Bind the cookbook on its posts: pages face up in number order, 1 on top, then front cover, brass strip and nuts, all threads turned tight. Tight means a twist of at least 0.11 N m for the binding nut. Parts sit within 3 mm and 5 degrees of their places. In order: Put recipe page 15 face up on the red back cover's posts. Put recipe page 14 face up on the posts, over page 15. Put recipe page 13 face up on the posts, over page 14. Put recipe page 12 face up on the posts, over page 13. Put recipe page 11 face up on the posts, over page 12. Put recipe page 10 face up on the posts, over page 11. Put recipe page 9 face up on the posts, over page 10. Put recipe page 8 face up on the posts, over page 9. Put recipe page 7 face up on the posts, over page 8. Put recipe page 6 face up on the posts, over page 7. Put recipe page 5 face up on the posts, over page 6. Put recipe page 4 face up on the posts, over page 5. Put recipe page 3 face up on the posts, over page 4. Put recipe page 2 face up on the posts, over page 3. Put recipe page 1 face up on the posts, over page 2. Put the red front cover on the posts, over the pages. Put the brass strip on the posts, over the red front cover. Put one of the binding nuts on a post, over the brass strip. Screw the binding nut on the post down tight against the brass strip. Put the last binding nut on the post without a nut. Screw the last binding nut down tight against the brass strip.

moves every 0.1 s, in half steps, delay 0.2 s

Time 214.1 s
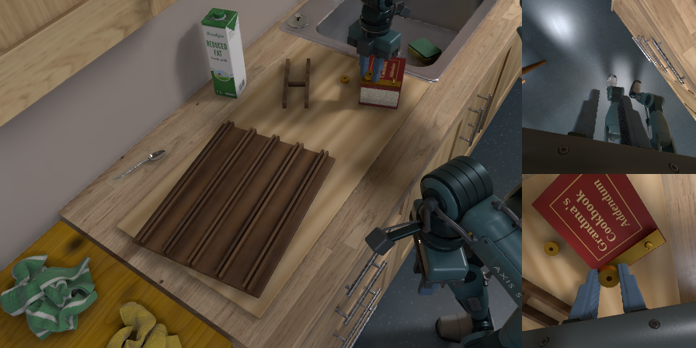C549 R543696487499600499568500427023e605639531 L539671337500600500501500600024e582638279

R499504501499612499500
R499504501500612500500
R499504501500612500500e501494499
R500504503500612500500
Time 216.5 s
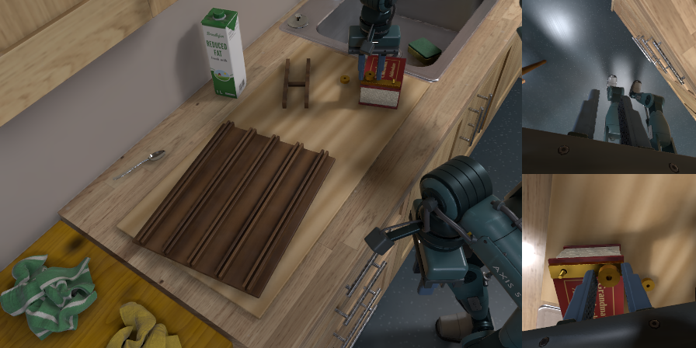C549 R543697487499600499400499500030e605639531 L539671337500600500501500600024e582638279

R500500500501390501500
R499500499501390501500
R501500499500390500500
R500500500500392500500
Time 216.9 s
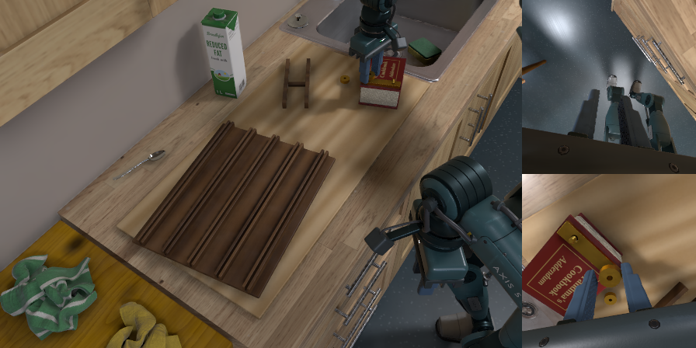C549 R543697487499600500433499426030e605639531 L539671337500600500501500600024e582638279

R500500500500390500500e503494500
R500500500500390500500
R500500500500390500500
R500500500500390500500
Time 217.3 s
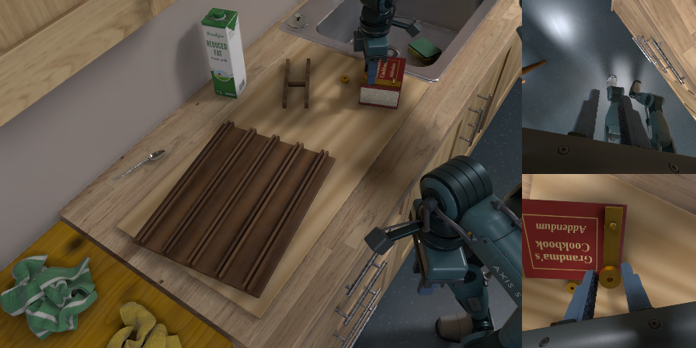C549 R543697487499600499509499400030e605639531 L539671337500600500501500600024e582638279

R500500500500390500500
R500500500500390500500
R500500500501390501500
R500500500501390501500e503496500
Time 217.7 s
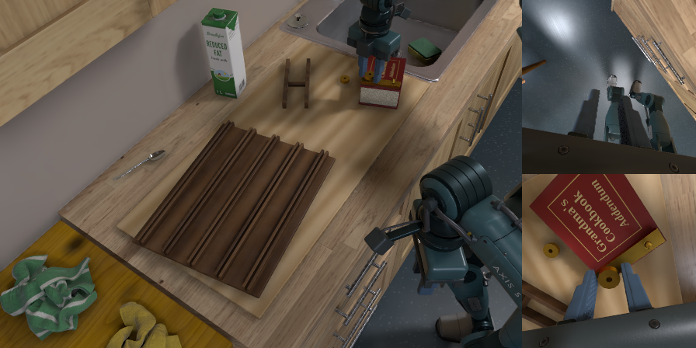C549 R543697487500600499580500440030e605639531 L539671337500600500501500600024e582638279

R500500500500392500500
R500500500500390500500
R500502500500390500500
R500500500500388500500
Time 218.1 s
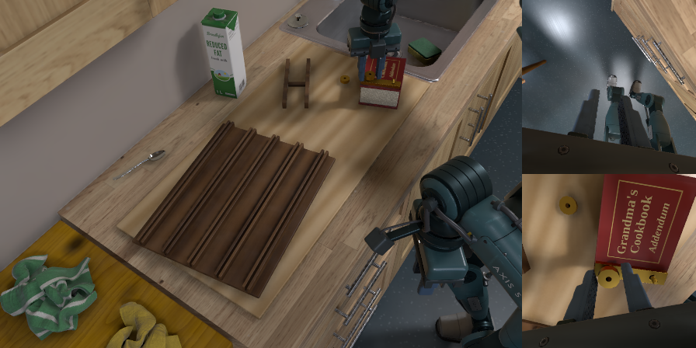C549 R543697487499600499598501518030e605639531 L539671337500600500501500600024e582638279

R500500500500390500500e499496499
R500500500500390500500
R500500500501390501500
R500500500501392501500
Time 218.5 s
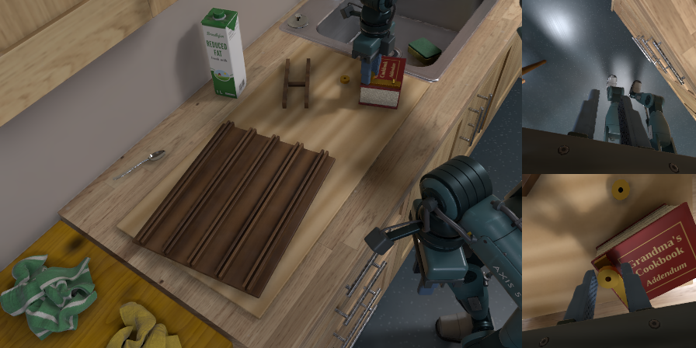C549 R543697487499600499543501590030e605639531 L539671337500600500501500600024e582638279

R500500500501394499500
R500500500501414499500
R500500500500442500500e501494499
R501500501500470500500
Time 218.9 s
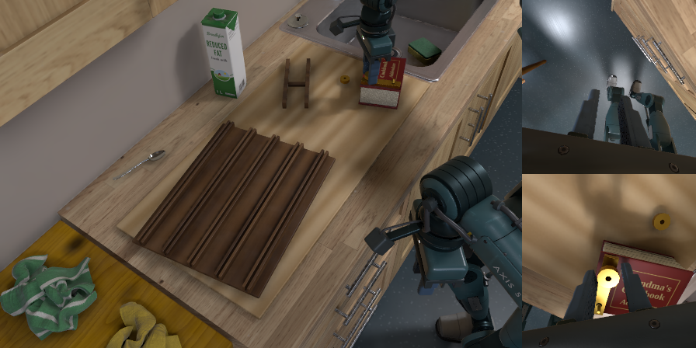C549 R543697487500600499475500597030e605639531 L539671337500600500501500600024e582638279

R500500500500490500500
R500500500
R500500500500500500487
hold
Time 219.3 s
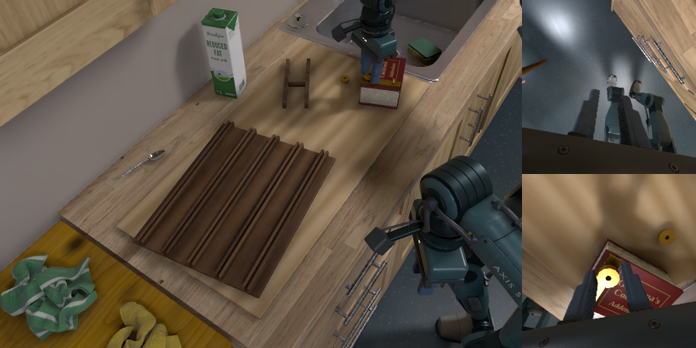C549 R543697487500600499456500590030e605639531 L539671337500600500501500600024e582638279

R500500500
hold
hold
R499500501500500500492
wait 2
R499500501500522500500
R499500501500548500500
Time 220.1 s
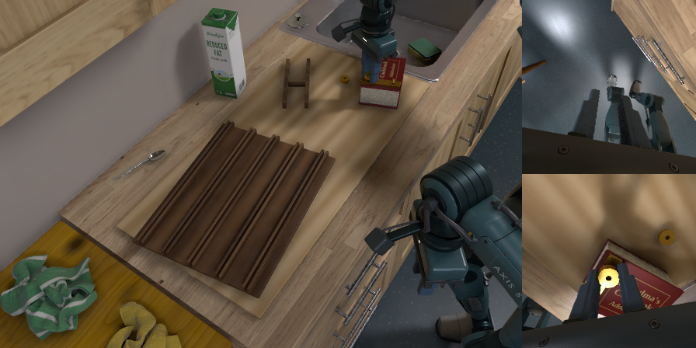C549 R543697487500600499456501590022e605639531 L539671337500600500501500600024e582638279

R499500501500576500500
R499500501500598500500
R499500501500610500500
R499500501500610500500
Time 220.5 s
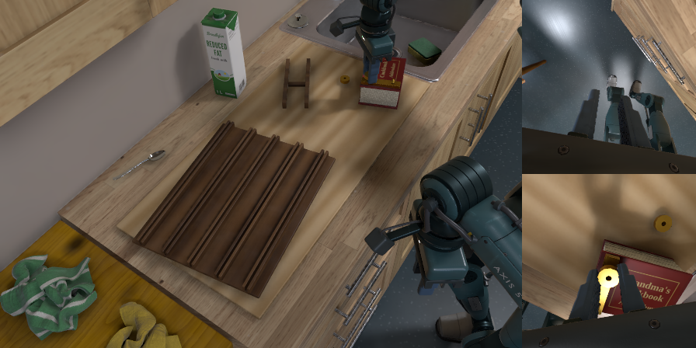C549 R543697487500600499488501599022e605639531 L539671337500600500501500600024e582638279

R500500503500612500500e503494500 Le501500501
R500500503500612500500
R500500503500610500500
R501500501500610500500
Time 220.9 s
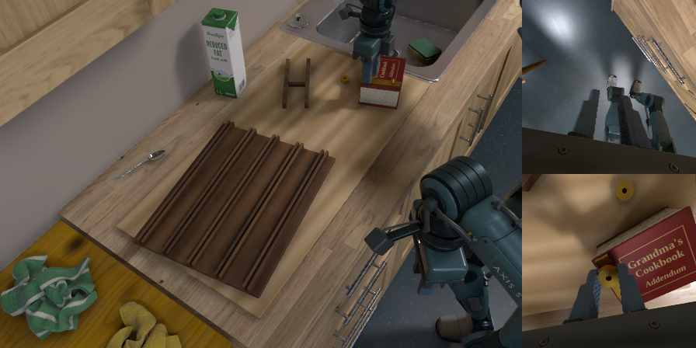C549 R543697487499600499565501576022e605639531 L539671337500600500501500600024e582638279

R501500501500610500500
R501500501500612500500
R503500503500612500500e503496500
R503500503500612500500
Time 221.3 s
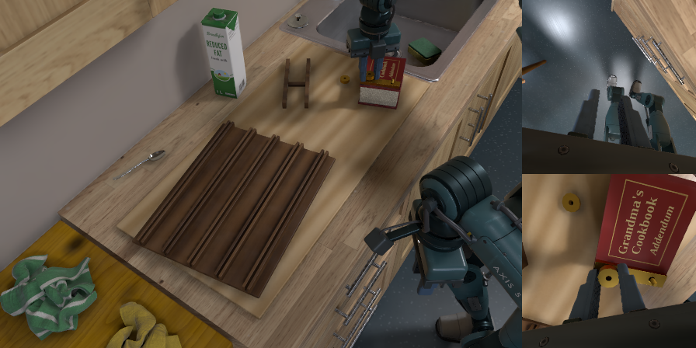C549 R543697487499600500600501493022e604639531 L539671337500600500501500600024e582638279

R504500501500614500500
R504500501500612500500
R504500501499610499500
R503500500499612499500
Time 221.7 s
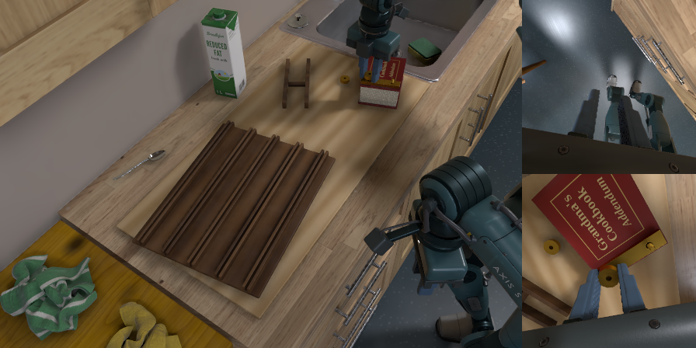C549 R543697487499600500561500421022e605639531 L539671337500600500501500600024e582637279

R501500501500612500500e503494500
R501500501500610500500
R501500501500610500500
R503500500500610500500
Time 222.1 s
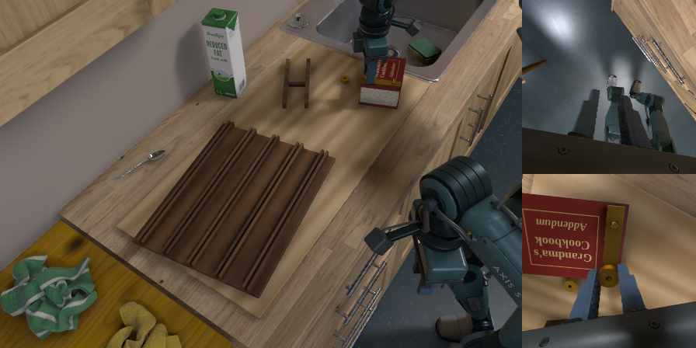C549 R543697487499600500493500400022e604639531 L539671337500600500501500600024e582637279

R503498500499610501500
R503498500499610501500
R501500501500610500500e501494499
R500500500499612499500
